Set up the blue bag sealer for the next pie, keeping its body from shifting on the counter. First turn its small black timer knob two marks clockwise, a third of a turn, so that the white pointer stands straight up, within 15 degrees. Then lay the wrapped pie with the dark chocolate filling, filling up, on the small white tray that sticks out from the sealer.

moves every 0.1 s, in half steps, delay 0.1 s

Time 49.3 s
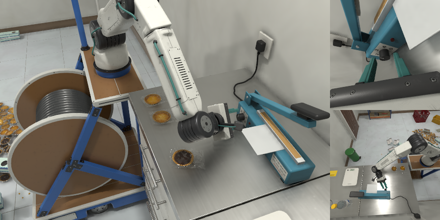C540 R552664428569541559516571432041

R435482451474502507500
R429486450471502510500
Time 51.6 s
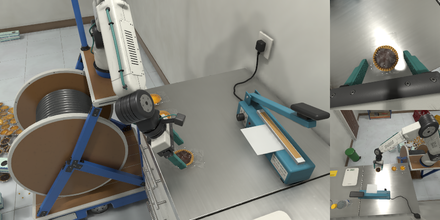C540 R506671393555584502503500400085

R506510501
hold
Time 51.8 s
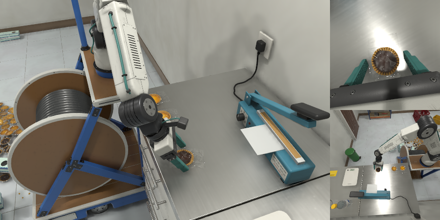C540 R507673393555584502503500400085

hold
R500500500500500500477
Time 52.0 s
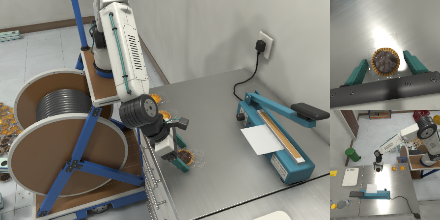C540 R507673393555584502503500400085

hold
hold
R500498500
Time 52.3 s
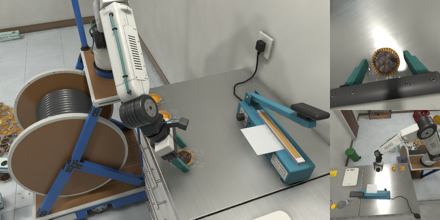C540 R507673393555584502503500400079

hold
hold
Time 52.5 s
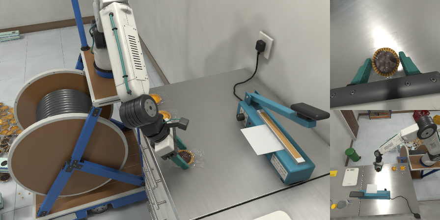C540 R507673393555584502503500400063

R500496500
R500482500
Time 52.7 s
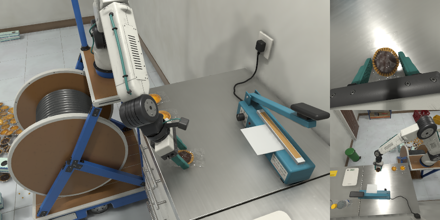C540 R507673393555584502503500400062

R502462500
R508442502
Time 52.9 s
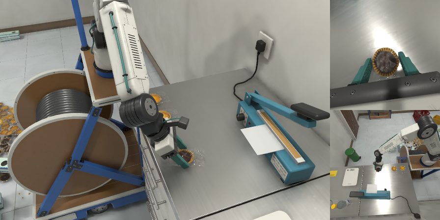C540 R507671393555584502503500400062

R512432501
R508454502
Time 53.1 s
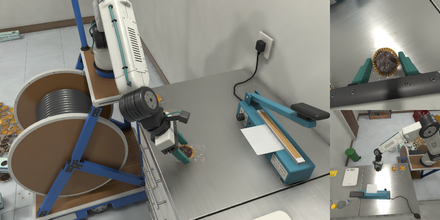C540 R508665393555584502503500400062

R502486500
hold
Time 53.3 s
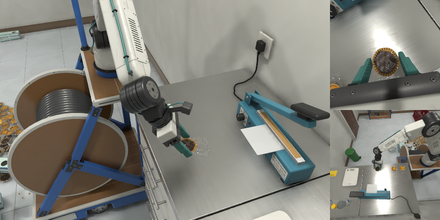C540 R509659393554584502503500400062

hold
R514480501
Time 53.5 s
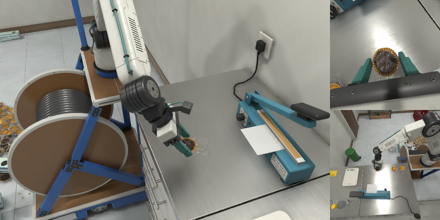C540 R509659393555584502503500400062

R532460503
R554454505
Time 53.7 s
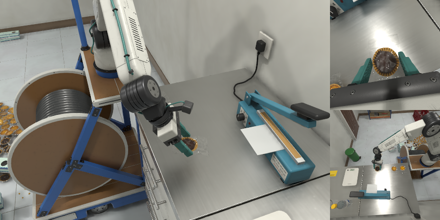C540 R512656393555584502503500400062

R574456505
R587462506
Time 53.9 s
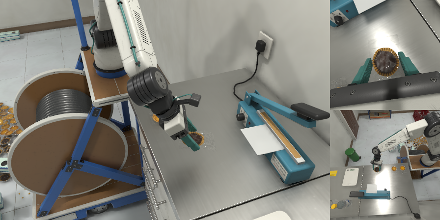C540 R519651394554584502503500400062

R591472507
R592480507
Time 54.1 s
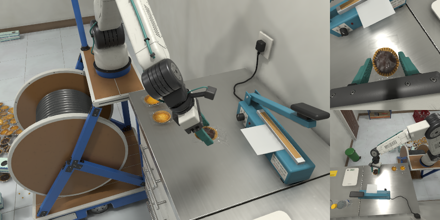C540 R529647394554584502503500400062

R592486507
R594492508
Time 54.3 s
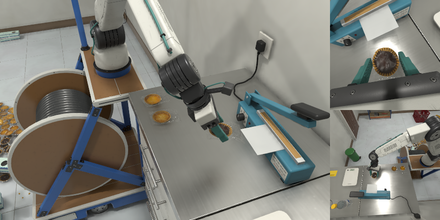C540 R539645395554584502503500400062

R592500507
R587510506
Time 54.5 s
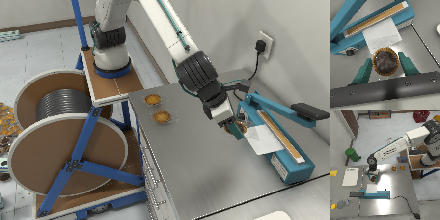C540 R547645396554584502503500400062

R576522506
R556532504
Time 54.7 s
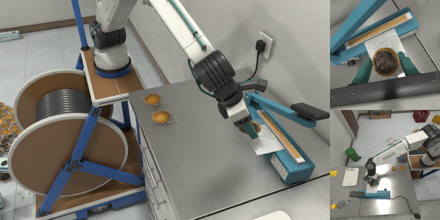C540 R557646396554584502503500400062

R536536502
R520534502
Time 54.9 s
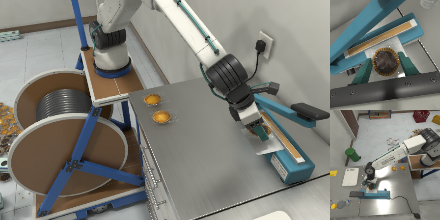C540 R565650397554584502503500400062

R508528502
R500514500
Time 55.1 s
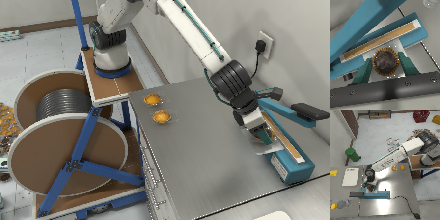C540 R567654397554584502503500400062

hold
hold
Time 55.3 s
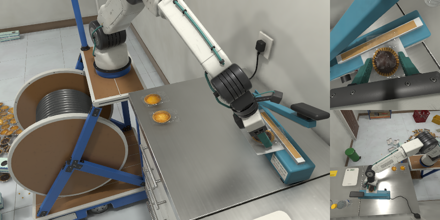C540 R567655397555584502503500400062

hold
R500500500500500500518
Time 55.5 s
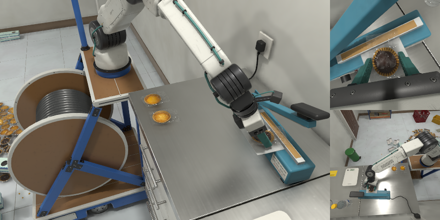C540 R567655397555584502503500400062

hold
hold
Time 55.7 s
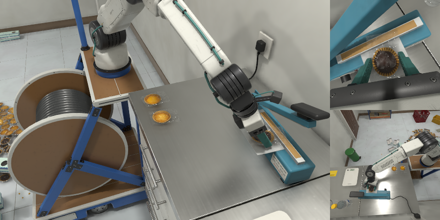C540 R567655397555584502503500400062

hold
hold
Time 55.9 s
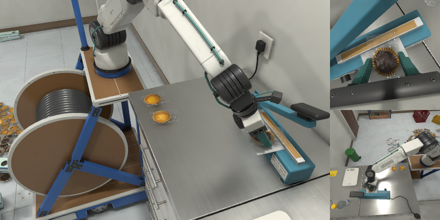C540 R567655397555584502503500400068

hold
R494490501
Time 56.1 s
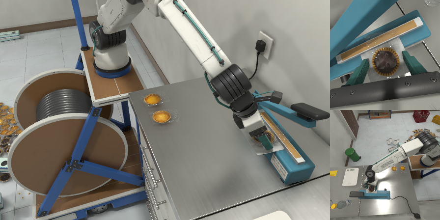C540 R567655397555584502503500400080

R482474500
R464454505
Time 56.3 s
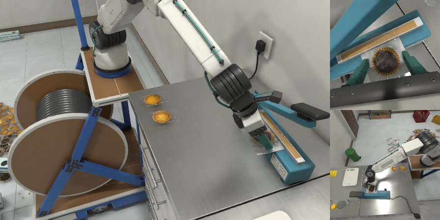C540 R565654397555584502503500400080

R449436510
R443434517
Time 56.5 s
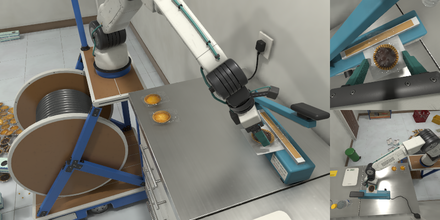C540 R562650398555584502503500400080

R447444519
R462462516
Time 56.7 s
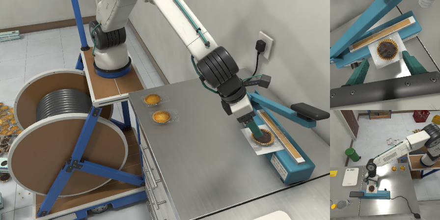C540 R556642399555584502503500400080

R482484508
hold
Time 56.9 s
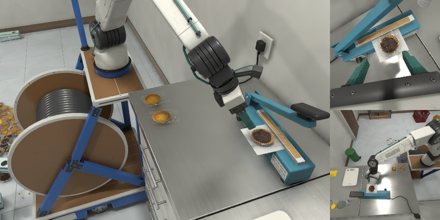C540 R551638401555584502503500400080

hold
hold
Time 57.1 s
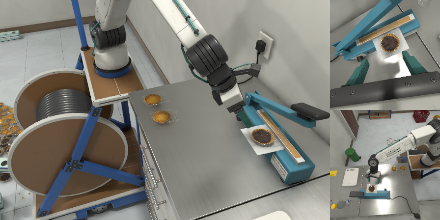C540 R551637402555584502503500400080

hold
hold
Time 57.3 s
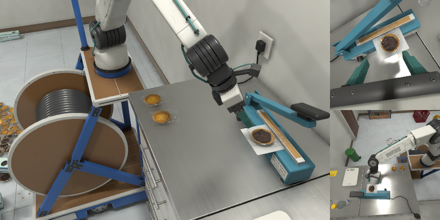C540 R551638402555584502503500400080

hold
hold
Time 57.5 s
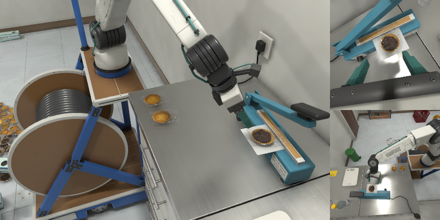C540 R551638402555584502503500400080

hold
hold
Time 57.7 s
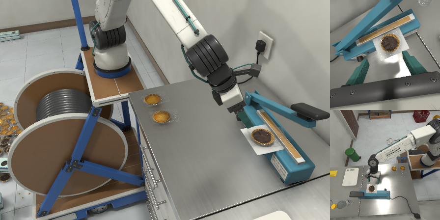C540 R551638402555584502503500400080

hold
hold
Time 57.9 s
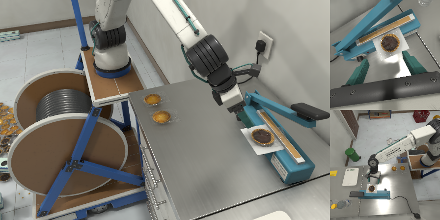C540 R551638402555584502503500400080

done
